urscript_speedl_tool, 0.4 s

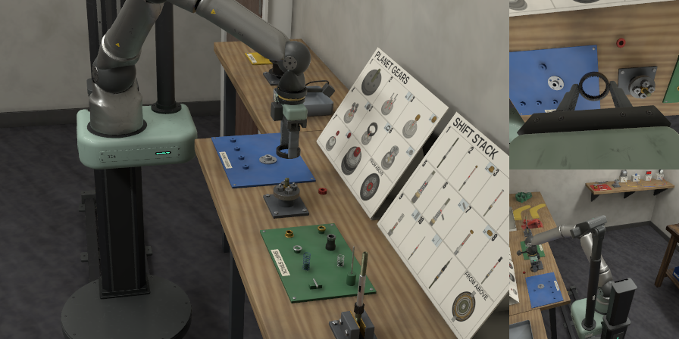R 105 776 1657, 0 100 1, 23 1 -97, 58. Base. Camera 865, 1 45 89, 100 -3 0

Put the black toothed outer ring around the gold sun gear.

speedl(in_tool([-0.067, 0.225, -0.018, 0.00, 0.00, 0.00]), a=5)
rq_move(144)
set_base([0.000, 0.000, 0.000])
